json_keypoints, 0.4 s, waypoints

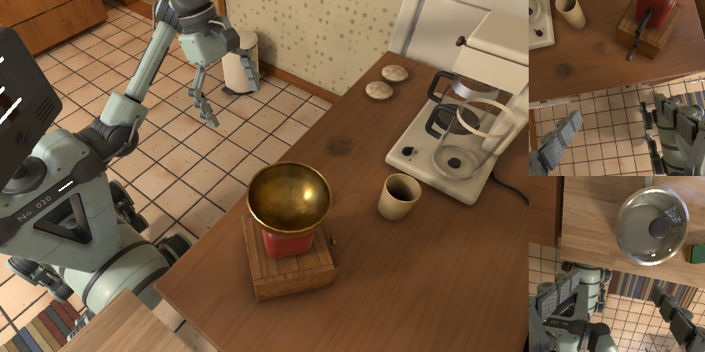R 467 -215 1115, 0 0 -100, 0 -100 0, 116. L 397 352 1092, 35 2 -94, 3 -100 -1, 116. Camera 765 -1 1537, -39 46 -80, 78 63 -2
{"right": {"points": [466.8, -215.1, 1235.1, 466.7, -147.0, 1115.2, 466.8, -283.0, 1115.0]}, "left": {"points": [355.4, 349.4, 1204.5, 398.9, 283.6, 1091.4, 394.9, 419.5, 1092.5]}}

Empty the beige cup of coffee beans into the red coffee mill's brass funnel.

{"right": {"points": [466.9, -215.0, 1235.0, 466.9, -146.9, 1115.0, 466.9, -282.9, 1115.0]}, "left": {"points": [421.8, 430.1, 1127.0, 504.7, 369.3, 1035.0, 494.5, 504.9, 1036.8]}}
